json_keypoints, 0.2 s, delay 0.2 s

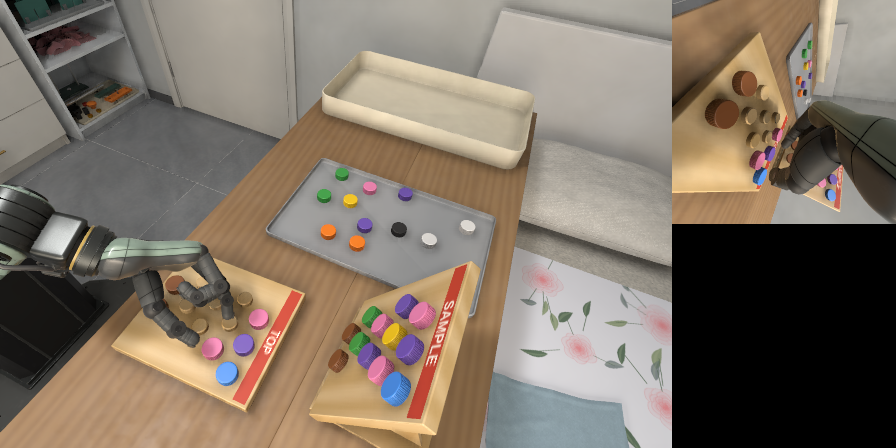R 529 46 73, 71 -33 -62, 33 94 -12, 23, tips 19 27 148, 19 86 150, 8 52 89, -13 49 80. Base. Camera 768 -104 574, -21 61 -76, 92 39 5
{"arm": {"points": [443.8, 85.3, 147.8, 522.4, 25.8, 76.0, 536.6, 66.3, 71.0], "thumb": [19.2, 26.7, 148.5], "index": [19.5, 85.9, 149.8], "middle": [8.0, 52.2, 89.4], "ring": [-13.4, 48.6, 79.6]}, "base": [0.0, 0.0, 0.000]}

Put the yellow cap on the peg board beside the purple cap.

{"arm": {"points": [462.7, 179.1, 154.1, 542.4, 122.9, 80.9, 556.6, 163.5, 77.8], "thumb": [19.3, 26.5, 148.5], "index": [18.9, 85.8, 149.5], "middle": [7.9, 52.2, 89.5], "ring": [-13.4, 48.8, 79.1]}}
